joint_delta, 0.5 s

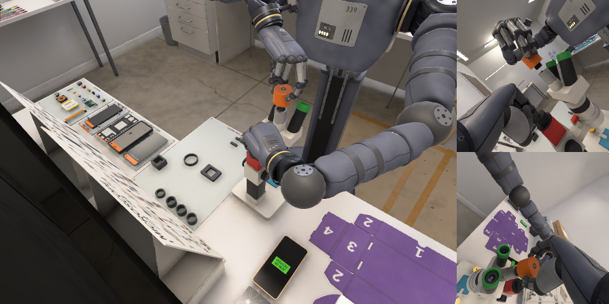R joints 105 39 -87 121 82 -50 12, 466 12 368, 30 10 -95, 24 95 18, 35, tips 15 19 124, 24 69 125, 6 70 125, -10 43 56, -22 41 51. L joints 73 15 -63 48 135 -96 -92, 558 4 265, -27 -51 -82, 50 65 -57, 0, tips 21 -44 80, 17 -47 124, 6 -44 74, -10 -40 66, -22 -39 60. Torso joints 742. Base. Camera 942 232 754, -50 -42 -75, -59 80 -5

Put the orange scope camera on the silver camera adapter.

R499500500499500501498485t501517496i499491498m500492498r500499500l500500500 L500500500501500500500500t501499501i500498501m500500500r500500500l500500501 B500500500
